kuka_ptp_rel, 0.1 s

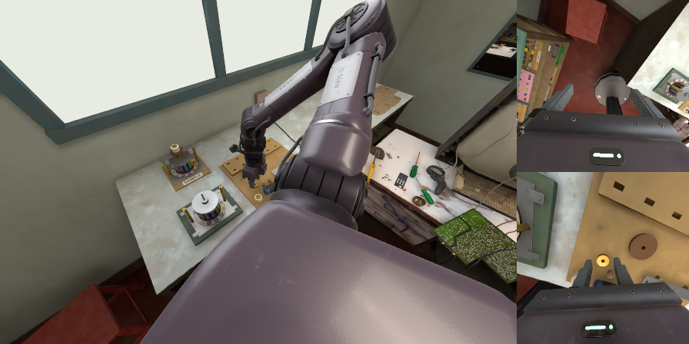R joints -2 115 -36 123 -45 3 -66, 290 -443 38, 0 0 -100, 5 -100 0, 40. L joints 146 26 -133 95 -75 48 146, 494 179 336, 0 0 -100, 0 -100 0, 110. Torso joints 727. Base. Head -63 50. Camera 89 -70 613, 28 -57 -77, -89 -45 0

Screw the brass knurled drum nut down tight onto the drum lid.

R: PTP_REL {A1 -0.25, A2 -0.34, A3 -0.01, A4 -0.25, A5 0.08, A6 -0.23, A7 -0.19}
